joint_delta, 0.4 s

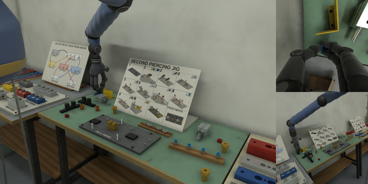R joints 80 5 -112 53 -62 -2 -23, 959 -1 39, 13 -4 -99, -95 28 -14, 0, tips 0 -11 176, 15 11 177, -15 11 177. Torso joints 884. Base. Camera -317 -604 521, 91 25 -34, 27 -96 2

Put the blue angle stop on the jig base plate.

R502502501504498499502500t500517491i500486494m500488494 B500500500
